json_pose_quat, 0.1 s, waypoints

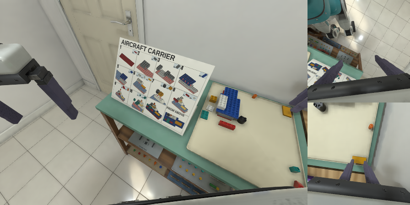R 434 -691 51, 0 0 -100, 82 -58 0, 38. L 340 250 244, 0 0 -100, 0 100 0, 128. Base. Camera 146 -7 497, 64 -6 -77, -9 -100 0
{"right": {"position": [0.434, -0.691, 0.051], "rotation": [0.000, 0.889, 0.459, 0.001], "gripper": 0.038}, "left": {"position": [0.340, 0.250, 0.244], "rotation": [0.000, -0.001, 1.000, 0.000], "gripper": 0.128}, "base": [0.000, 0.000, 0.000]}

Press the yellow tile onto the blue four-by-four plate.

{"right": {"position": [0.434, -0.691, 0.041], "rotation": [0.001, 0.891, 0.453, 0.001], "gripper": 0.035}}
